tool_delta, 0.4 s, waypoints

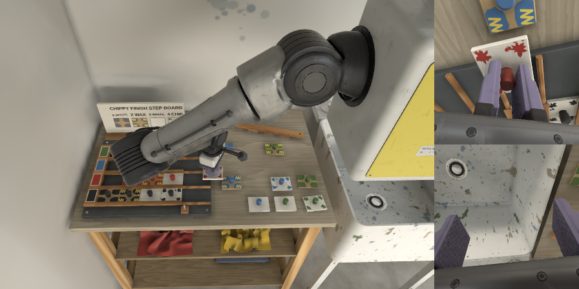R 565 715 642, -14 99 -2, -95 -14 -27, 94. L -11 857 667, 0 100 0, -40 0 -92, 16. Base. Camera 1743, 0 74 67, 100 0 0

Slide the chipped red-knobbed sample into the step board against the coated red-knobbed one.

R500500500 L441535526500500500484 B500500500
